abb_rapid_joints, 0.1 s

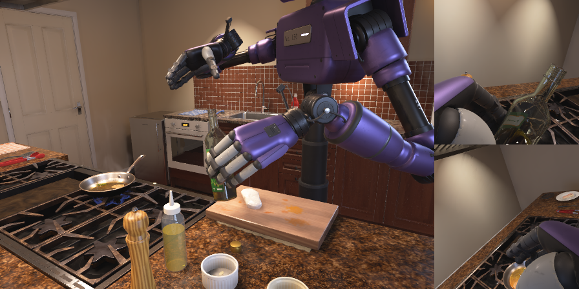R joints 75 32 -72 139 -150 86 -42, 623 42 468, 26 77 -58, 94 -34 -4, 168, tips 26 -19 216, 37 182 218, 7 183 219, -22 184 213, -49 181 180. L joints -20 24 21 138 33 -59 54, 600 460 203, 47 -53 -71, -81 -57 -12, 55, tips 27 -42 218, 37 -122 220, 7 -123 220, -22 -118 213, -48 -119 191. Torso joints 690. Camera 794 1336 504, -20 -95 -25, -98 21 -3
T_ROB_R: MoveAbsJ [75.2,32.2,-72.0,138.5,-150.2,85.9,-42.2], vmax, fine, tool0;
T_ROB_R: g_MoveTo 168.0;
T_ROB_R: Set_thumb [26.2,-18.5,216.2];
T_ROB_R: Set_index [36.9,182.4,218.3];
T_ROB_R: Set_middle [7.0,183.1,219.3];
T_ROB_R: Set_ring [-21.9,183.8,212.8];
T_ROB_R: Set_little [-49.1,180.7,180.0];
T_ROB_L: MoveAbsJ [-20.0,24.3,20.6,138.0,33.1,-59.5,54.4], vmax, fine, tool0;
T_ROB_L: g_MoveTo 55.0;
T_ROB_L: Set_thumb [26.5,-41.5,217.6];
T_ROB_L: Set_index [36.8,-122.4,219.8];
T_ROB_L: Set_middle [7.1,-123.0,220.0];
T_ROB_L: Set_ring [-21.6,-118.0,212.7];
T_ROB_L: Set_little [-48.1,-118.9,191.4];
Set_torso [690.4];

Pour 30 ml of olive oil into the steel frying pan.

T_ROB_R: MoveAbsJ [75.4,32.0,-72.0,138.6,-150.2,86.3,-42.1], vmax, fine, tool0;
T_ROB_R: Set_thumb [26.1,-18.5,216.2];
T_ROB_L: MoveAbsJ [-27.2,21.4,29.3,138.7,44.8,-55.5,48.3], vmax, fine, tool0;
T_ROB_L: g_MoveTo 40.1;
T_ROB_L: Set_thumb [29.4,-77.4,208.4];
T_ROB_L: Set_index [36.2,-102.3,215.2];
T_ROB_L: Set_middle [7.7,-111.2,216.5];
T_ROB_L: Set_ring [-21.8,-113.9,211.8];
T_ROB_L: Set_little [-48.1,-118.7,191.3];
Set_torso [689.5];
